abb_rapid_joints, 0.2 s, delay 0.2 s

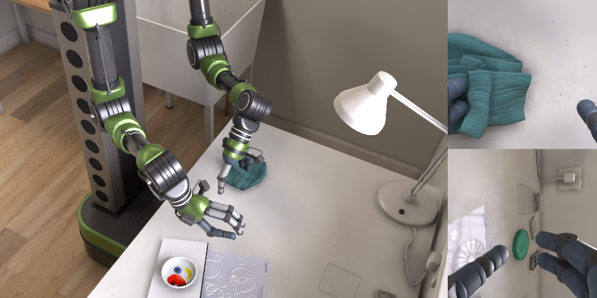R joints 30 -4 112 17 -88 -40, 555 -360 231, 90 19 -40, 39 9 92, 26, tips 0 -22 146, 12 21 146, -12 21 147. L joints -38 15 89 34 -82 121, 446 -140 156, 0 0 -100, -14 -99 0, 105, tips 0 62 146, 12 -60 146, -12 -61 147. Torso joints 591. Base. Camera 820 -1005 1191, -31 64 -70, 88 47 5
T_ROB_R: MoveAbsJ [30.1,-4.0,112.1,17.2,-87.8,-39.8], vmax, fine, tool0;
T_ROB_R: g_MoveTo 25.5;
T_ROB_R: Set_thumb [0.0,-21.7,145.5];
T_ROB_R: Set_index [11.5,20.9,146.2];
T_ROB_R: Set_middle [-11.5,21.0,146.9];
T_ROB_L: MoveAbsJ [-37.9,14.5,88.5,34.1,-81.9,121.0], vmax, fine, tool0;
T_ROB_L: g_MoveTo 105.4;
T_ROB_L: Set_thumb [0.0,61.9,145.6];
T_ROB_L: Set_index [11.5,-60.4,146.4];
T_ROB_L: Set_middle [-11.5,-60.7,146.5];
Set_torso [591.3];
Set_base [0.0,0.0,0.0];

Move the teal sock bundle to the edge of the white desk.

T_ROB_R: g_MoveTo 26.1;
T_ROB_R: Set_thumb [0.0,-22.0,145.6];
T_ROB_R: Set_index [11.5,21.2,146.3];
T_ROB_R: Set_middle [-11.5,21.3,147.0];
T_ROB_L: MoveAbsJ [-41.8,18.3,84.6,32.9,-79.7,124.1], vmax, fine, tool0;
T_ROB_L: g_MoveTo 105.6;
T_ROB_L: Set_thumb [0.0,61.5,145.4];
T_ROB_L: Set_index [11.5,-60.1,146.8];
T_ROB_L: Set_middle [-11.5,-60.5,146.8];
